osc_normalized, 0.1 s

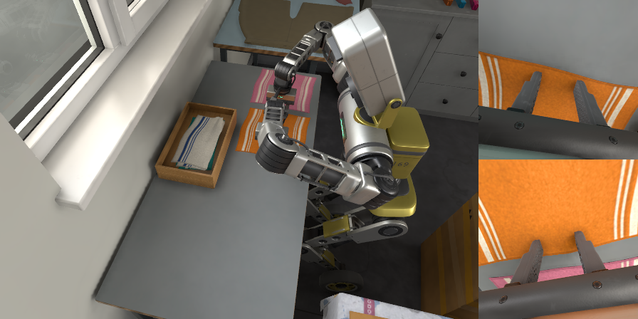R 296 -262 14, 0 0 -100, 99 -15 0, 45. L 327 -50 14, 0 0 -100, 99 -14 0, 46. Base. Camera 367 723 931, 6 -62 -78, -100 -10 0

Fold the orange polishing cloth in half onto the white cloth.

[-0.002, 0.002, -0.001, 0.000, 0.000, 0.000, 0.27, -0.001, 0.000, -0.006, 0.000, 0.000, 0.000, 0.28, 0.000, 0.000, 0.000]
